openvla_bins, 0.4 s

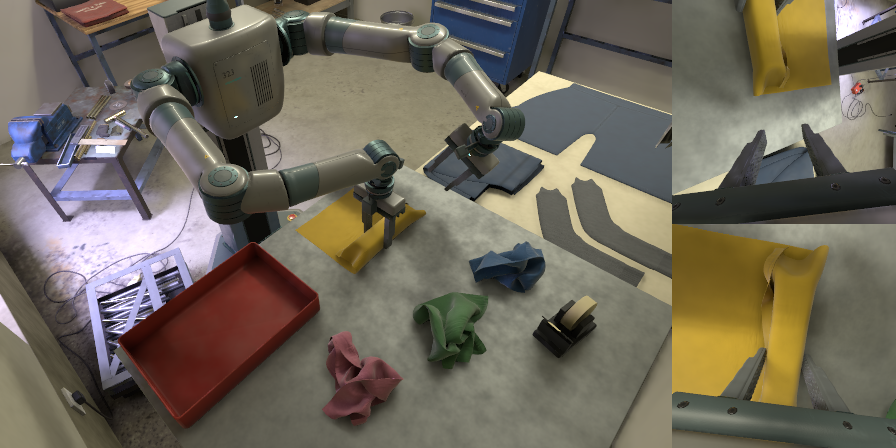R 111 33 1141, 5 68 73, 70 50 -51, 59. L 288 -129 1170, -31 35 89, -64 -76 8, 57. Base. Camera 887, -5 -68 -73

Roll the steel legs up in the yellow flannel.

128 128 128 128 128 128 99 128 128 128 128 128 128 114 128 128 128
